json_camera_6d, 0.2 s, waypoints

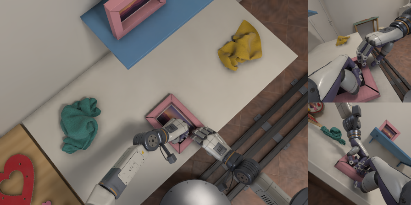R 172 149 1002, -42 -17 89, -62 -67 -42, 25, tips 15 27 125, 21 67 125, 4 68 125, -12 67 122, -27 69 109. L 127 138 1019, 39 37 85, -67 74 -1, 0, tips 21 -44 80, 17 -47 124, 6 -44 74, -10 -40 66, -23 -39 60. Base. Camera 1816, 0 -24 -97
{"right": {"position": [0.172, 0.149, 1.002], "rotation": [-0.668, 0.724, -0.175, -0.616, -0.669, -0.415], "gripper": 0.025, "thumb": [0.015, 0.027, 0.125], "index": [0.021, 0.067, 0.125], "middle": [0.004, 0.068, 0.125], "ring": [-0.012, 0.067, 0.122], "little": [-0.027, 0.069, 0.109]}, "left": {"position": [0.127, 0.138, 1.019], "rotation": [0.632, 0.564, -0.532, -0.672, 0.741, -0.014], "gripper": 0.000, "thumb": [0.021, -0.044, 0.080], "index": [0.017, -0.047, 0.124], "middle": [0.006, -0.044, 0.074], "ring": [-0.010, -0.040, 0.066], "little": [-0.023, -0.039, 0.060]}, "base": [0.000, 0.000, 0.000]}

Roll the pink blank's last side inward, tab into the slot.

{"right": {"position": [0.172, 0.150, 1.007], "rotation": [-0.665, 0.724, -0.183, -0.629, -0.675, -0.386], "gripper": 0.022, "thumb": [0.015, 0.027, 0.125], "index": [0.021, 0.067, 0.126], "middle": [0.004, 0.062, 0.126], "ring": [-0.012, 0.067, 0.122], "little": [-0.027, 0.070, 0.109]}, "left": {"position": [0.126, 0.138, 1.025], "rotation": [0.633, 0.562, -0.532, -0.673, 0.739, -0.021], "gripper": 0.000, "thumb": [0.021, -0.044, 0.080], "index": [0.015, -0.055, 0.126], "middle": [0.006, -0.044, 0.074], "ring": [-0.010, -0.040, 0.066], "little": [-0.022, -0.039, 0.061]}, "base": [0.000, 0.000, 0.000]}
